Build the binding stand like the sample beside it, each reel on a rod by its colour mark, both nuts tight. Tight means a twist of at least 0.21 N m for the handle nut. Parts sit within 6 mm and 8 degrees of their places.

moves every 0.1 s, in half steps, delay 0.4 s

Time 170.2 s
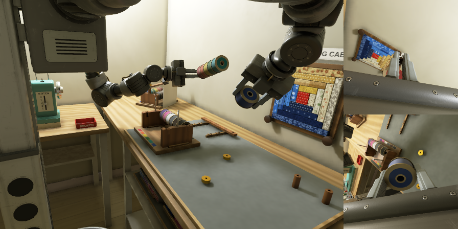C518 R549533404477566571581553476056e521477308 L530531492595500530490406532009e418561502

R485440598533500510500e529512535
R486460583526502508500
R489480561519502506500
R494494532511502502500
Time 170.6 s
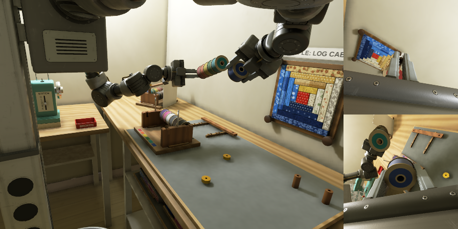C518 R547517425473546585577563491056e526479313 L530531492595500530490406532009e418561502

R497500509
hold
hold
hold
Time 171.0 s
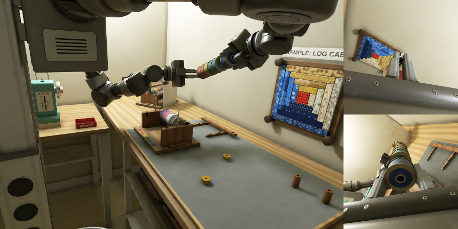C518 R545512438472532590574567500056e530482319 L530531493595500530490406532009e418561502

R492508522
R488514540
R488514540
R494508525
